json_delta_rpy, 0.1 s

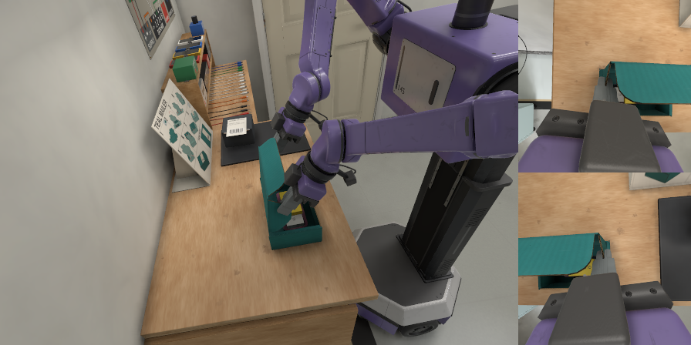R 504 -25 159, 56 3 -83, 8 -100 1, 2. L 512 179 158, 56 -8 -83, -17 -99 -2, 2. Base. Camera 552 579 642, 0 -74 -67, -98 13 -15

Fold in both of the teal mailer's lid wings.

{"right": {"position": {"x": -0.4, "y": 2.8, "z": -0.4}, "rotation": {"roll": 0.4, "pitch": -0.3, "yaw": -4.0}, "grip": 0.00}, "left": {"position": {"x": -0.4, "y": -2.6, "z": -0.3}, "rotation": {"roll": -0.4, "pitch": -0.4, "yaw": 4.0}, "grip": 0.00}}
